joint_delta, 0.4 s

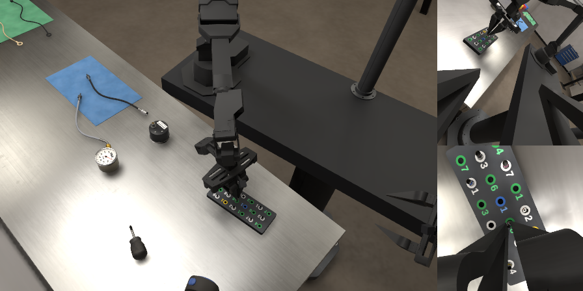R joints 40 29 83 11 56 136, 437 -112 34, 6 26 -96, 98 -20 1, 4. L joints 14 -1 123 77 69 92, 353 207 176, -4 -93 -36, -87 -15 47, 66. Camera 870 109 852, -52 -34 -79, -59 81 4

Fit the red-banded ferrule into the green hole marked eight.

R500509498500499500496
